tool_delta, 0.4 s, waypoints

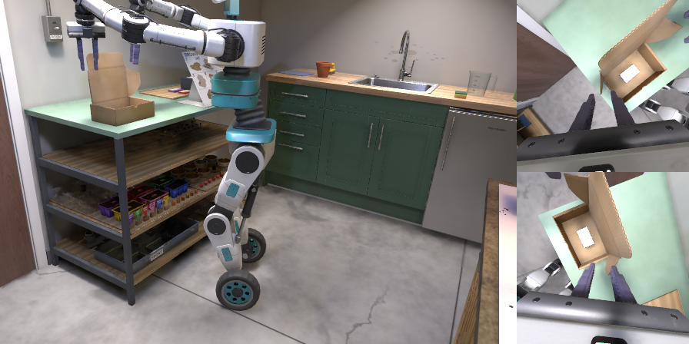R -544 213 1824, -13 99 2, -50 -8 86, 38. L -661 223 1613, -8 98 17, 87 -1 50, 38. Base. Camera 1307, 2 37 93, 100 -5 0

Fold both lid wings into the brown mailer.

R497540507500504537500 L532493502503496518500 B500500500
